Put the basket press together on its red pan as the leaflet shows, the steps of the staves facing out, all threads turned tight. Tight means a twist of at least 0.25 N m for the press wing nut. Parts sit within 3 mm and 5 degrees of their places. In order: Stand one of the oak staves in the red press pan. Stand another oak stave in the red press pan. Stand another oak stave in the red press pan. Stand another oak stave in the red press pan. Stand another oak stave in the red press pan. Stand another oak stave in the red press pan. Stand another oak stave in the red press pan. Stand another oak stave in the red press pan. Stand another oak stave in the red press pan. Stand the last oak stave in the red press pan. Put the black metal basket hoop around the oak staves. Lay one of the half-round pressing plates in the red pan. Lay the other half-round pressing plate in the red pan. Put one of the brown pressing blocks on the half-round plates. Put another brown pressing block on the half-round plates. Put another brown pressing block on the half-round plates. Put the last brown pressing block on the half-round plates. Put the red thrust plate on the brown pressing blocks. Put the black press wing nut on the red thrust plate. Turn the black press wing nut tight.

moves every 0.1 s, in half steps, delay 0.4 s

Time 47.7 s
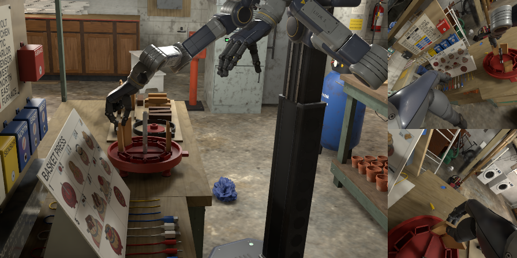C519 R444613582501600501400501496005t515536624i524555626m506557625r490543556l478542551e487573659 L534556538500600500590500543096t515512623i521394624m504394625r487393622l472396602e618548523

hold
hold
Rt502513496i498492497m499494497
Rt501505499i499497499m500498499
Rt500499500i500501500m500501500
Rt500498500i500502500m500502500
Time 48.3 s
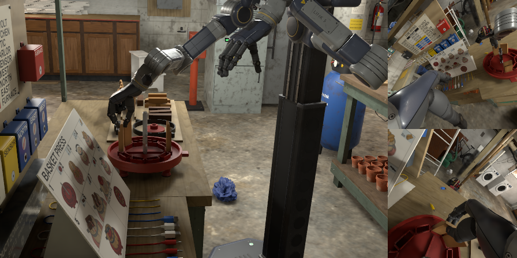C519 R445613582498600499400498496005t515536624i524555626m506557625r490543556l478542551e488574661 L534557538500600500590500543096t515512623i521394624m504394625r487393622l472396602e618548523

Rt500497500i500503500m500503500
Rt500496500i500504500m500504500
Rt500493500i500510500m500507500r500499502l500499501
Rt500495500i500508500m500506500r500498506l501498505
Rr500498504l500499504
Rr500497504l500499503
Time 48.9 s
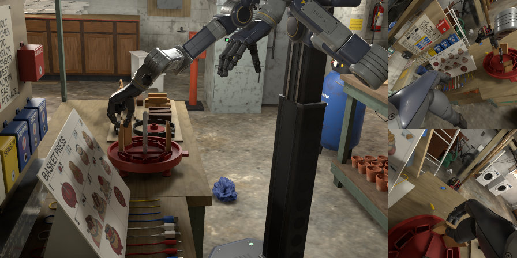C519 R445613582498600499400498496011t515533625i524558626m506559625r490543556l478542551e488574661 L534556538500600500590500543096t515512623i521394624m504394625r487393622l472396602e618548523

Rr500499505l500500502
hold
R501494503i499500500l501500502
R501470503r500500502
R500440507r500500501l500500502
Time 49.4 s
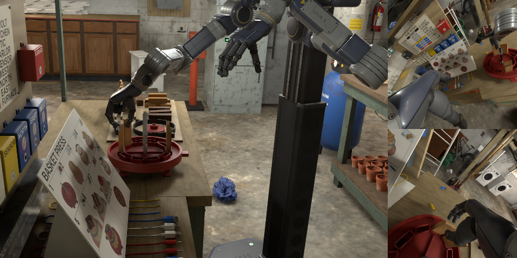C519 R445613582498600499400498496024t515527625i524566626m506566625r490540561l478540555e488574661 L534556538500600500590500543096t515512623i521394624m504394625r487393622l472396602e618548523

R496430533l500500502
R492438563e480494544
R486464589e486508569
R483490605e500524582
R483506609501498498500e511532586
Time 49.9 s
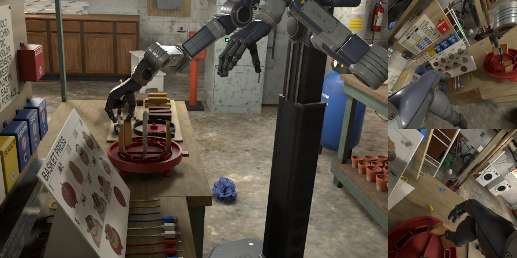C519 R444605583498600499400498496024t515527625i523566626m506566625r490540566l478540558e486572662 L534557538500600500590500543096t515512623i521394624m504394625r487393622l472396602e618548523

R483510609e519532584
R484510607e526530581
R485508606500498500500e532528578
R482508606e537524574
R481510608e541522567
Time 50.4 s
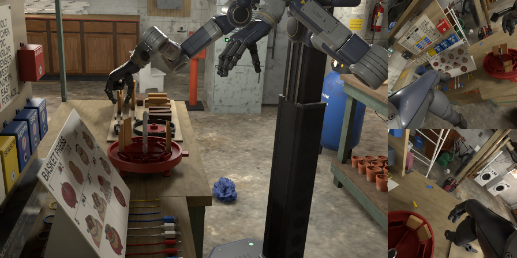C519 R440600608498600499400498495024t515527625i523566626m506566625r490540566l478540559e486578684 L534556539500600500590500543096t515512623i521394624m504394625r487393622l472396602e618548523

R484510607e543520561
R485510606501498498500e545518557
R484510607e546514551
R482508606e545512546
R482508606e543510540
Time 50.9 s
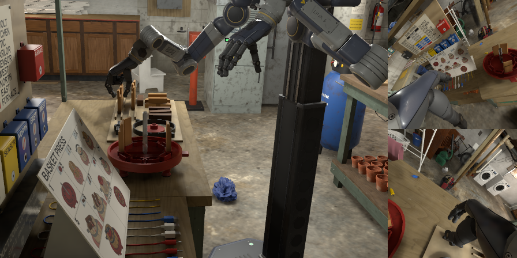C519 R434602637498600499400498494024t515527625i523566626m506566625r490540566l478540559e497585704 L534556539500600500590500543096t515512623i521394624m504394625r487393622l472396602e618548523

R484510607e541506537
R484510607500498500500
R484510607
R485508606
R483508605e522490530
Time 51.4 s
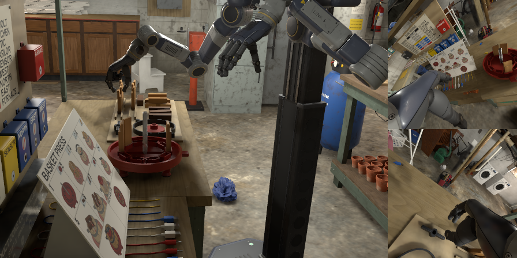C519 R429605666499600499400499493024t515527625i523566626m506566625r490540566l478540559e509589717 L534556539500600500590500543096t515512623i521394624m504394625r487393622l472396602e618548523

R482508606500500500500
R484510607
R485512606500498500500
R484514603
R488524577
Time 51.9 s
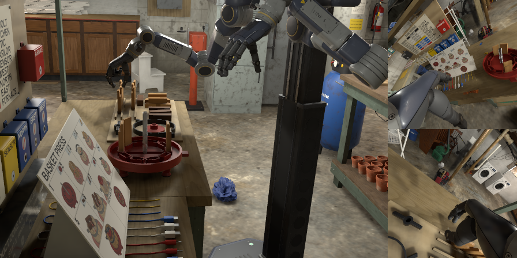C519 R423608695499600499400499492024t515527625i523566626m506566625r490540566l478540559e517588725 L534556539500600500590500543096t515512623i521394624m504394625r487393622l472396602e618548523

R494532548e505496510
R499524521e504500505
R501508505
R503500499
hold
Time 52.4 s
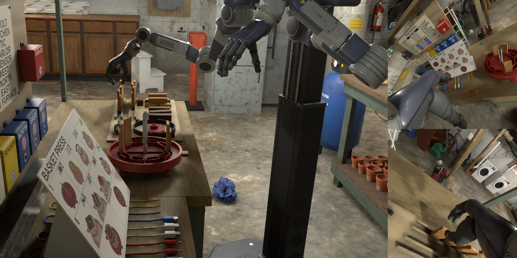C519 R419613720500600499400500491024t515527625i523566626m506566625r490540566l478540559e519585729 L534556539500600500590500543096t515512623i521394624m504394625r487393622l472396602e618548523

hold
hold
R503498499
R502496497
hold
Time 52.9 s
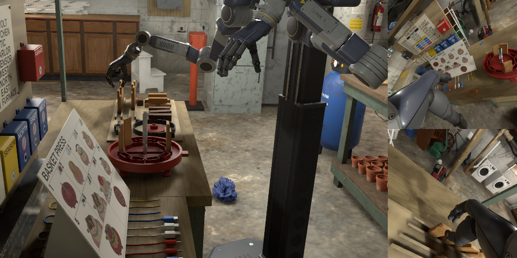C519 R419615721500600499400500491024t515527625i523566626m506566625r490540566l478540559e519585729 L534556539500600500590500543096t515512623i521394624m504394625r487393622l472396602e618548523

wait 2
R502516501501500498500t500506500i500494500m500496501
R501530503
R502534501t500506500i500494500m500495500
R502528501502498501500t500505500i500494500m500494500
R502518501t500505500i500494500m500494500
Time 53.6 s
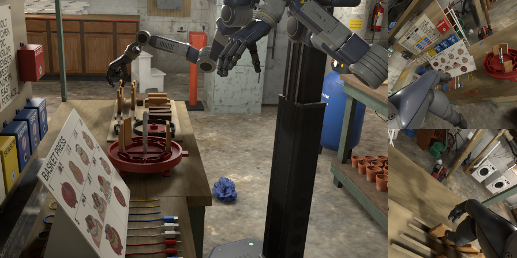C519 R419615721500600500400500491024t515527625i523566626m506566625r490540566l478540559e519586729 L534556539500600500590500543096t515512623i521394624m504394625r487393622l472396602e618548523

R503506499500500500500t500505500i500493500m500494500
R503498499t500501499i500498499m500494499
Rt501506498i500496498m500498498
Rt501513495i499495497m500496497r500501498l501500498
Rt502519493i498492497m499494496r500500497
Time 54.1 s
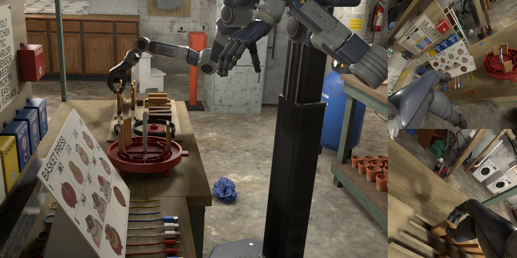C519 R419623721500600501400500491008t515535625i524557626m506558626r490540566l478540559e520587727 L533556539500600500590500543096t515512623i521394624m504394625r487393622l472396602e618548523

Rt502518494l501501497
R502494501r500500497
R504470498r500500497l501500498
R509448489499498502500r500500497l500500498
R525446459498494503500r500500497l500500498e507500504
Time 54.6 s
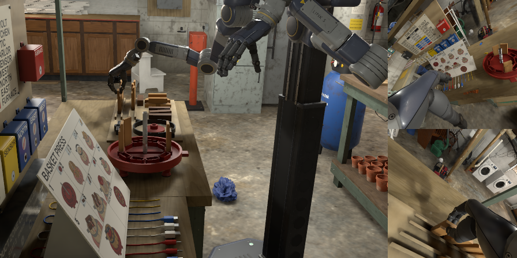C519 R419623721501600500400501491005t515536624i524556625m506557625r490540564l479540557e520587727 L533556539500600500590500543096t515512623i521394624m504394625r487393622l472396602e618548523

R540458426498490503500e521514492
R549474408497486505500i498491497r500501497l500501498e527524479
R551484405497484505500
R551488405495486504500
R551488405495486504500r500501498l500501498
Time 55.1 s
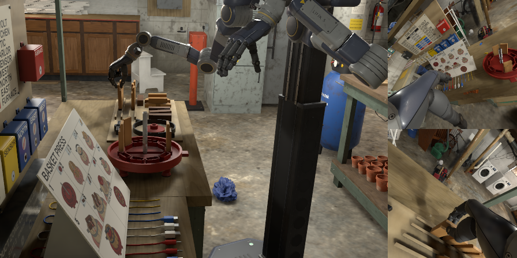C519 R422613715499600500401499488005t515536624i523556626m506557625r490540560l479540554e522588728 L533556539500600500590500543096t515512623i521394624m504394625r487393622l472396602e618548523

R551488405494484506500e526526464
R551488405494484506500e525522466
R553490406495486504500r500502499e523520462
R553490406495486504500e519520460
R551490405495484504500e519518460
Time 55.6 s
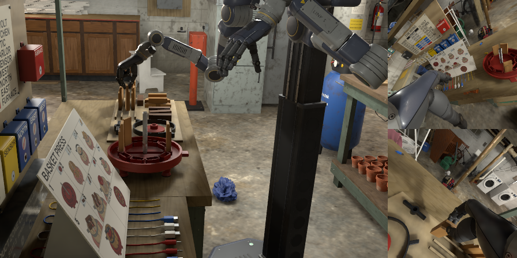C519 R436609689494600496404493474005t515536624i523556626m506557625r490541557l478542551e530596718 L534556539500600500590500543096t515512623i521394624m504394625r487393622l472396602e618548523

R551488405495484504500e518516459
R550488406495486504500e518514459
R550490406492486505500e516512463
R550490406492484505500
R552488407495484504500
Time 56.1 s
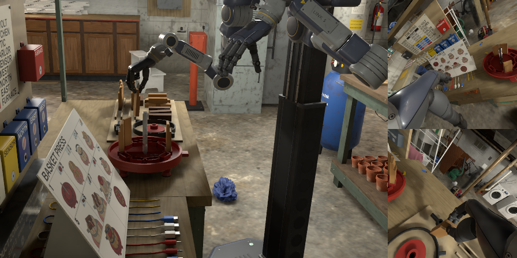C519 R449606662490599490409487461005t515536624i523556626m506557625r490543555l478542551e537602707 L534556539500600500590500543096t515512623i521394624m504394625r487393622l472396602e618548523

R552488407495484504500
R550490406493486503500
R550490406492486505500
R550490406492486505500e458494503
R550494406493484503500e444492504
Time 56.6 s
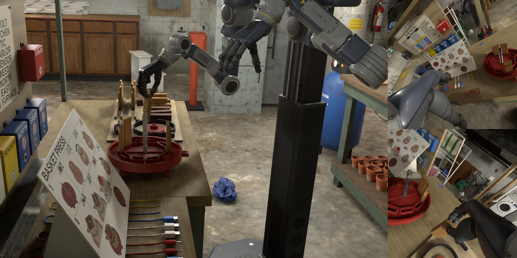C519 R463603636487598484416481450005t515536624i523556626m506557625r490543555l478542551e539604698 L534556538500600500590500543096t515512623i521394624m504394625r487393622l472396602e618548523

R546502413493486503500e450492493
R534522441495490501500e496502488
R519540469e539510489
R508528491497498501500e540508492
R504508500e515504498
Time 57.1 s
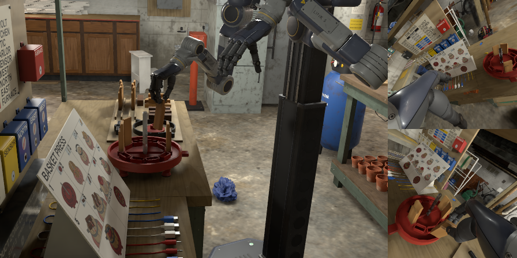C519 R477601609487596476424475440005t515536624i523556626m506557625r490543555l478542551e528603697 L534556538500600500590500543096t515512623i521394624m504394625r487393622l472396602e618548523

Re502500501
hold
Rt501516495i499490496
hold
hold
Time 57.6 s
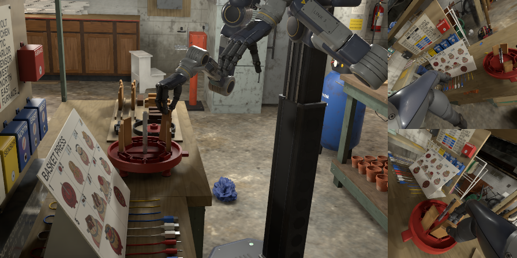C519 R481607603487596474426473438005t515536624i523556626m506557625r490543555l478542551e534604695 L534556538500600500590500543096t515512623i521394624m504394625r487393622l472396602e618548523

R502498504
R501498505
hold
hold
hold
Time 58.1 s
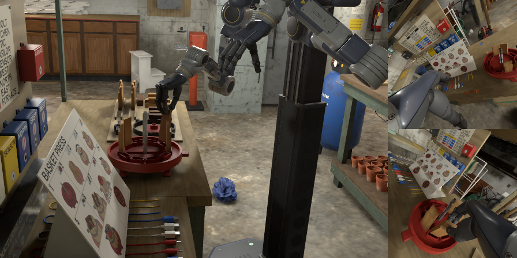C519 R481607603487596474426473438005t514536625i524555625m506557625r490543555l478542551e534604695 L534556538500600500590500543096t515512623i521394624m504394625r487393622l472396602e618548523

R503502502500504500500
R503506502498508499500
R503508499497512498500
R502508501497510498500
R501506503t503517494i498492497m500493497
R500504507e505500503
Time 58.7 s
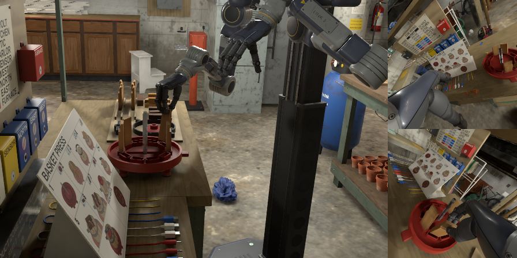C519 R481608603487596474425473439005t514536625i524555625m506557625r490543555l478542551e537604694 L534556538500600500590500543096t515512623i521394624m504394625r487393622l472396602e618548523

R502504513e504500509
R502508513504500498500e545504471
R502504501507498497500e593500404
R502500489509498496500
R491492488509500496500
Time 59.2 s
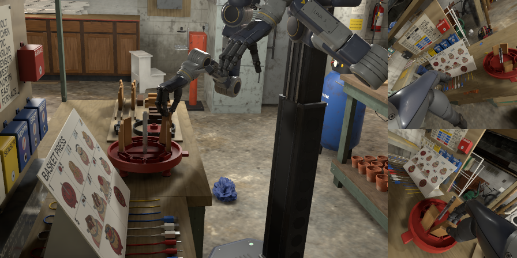C519 R481610603487595473422473444005t514536624i524555625m506557625r490543555l478542551e541605694 L534557538500600500590500543096t515512623i521394624m504394625r487393622l472396602e618548523

R496500488509500496500
R495504492509500496500
R494502494510498495500
R495500492510498495500
R498502492509500496500
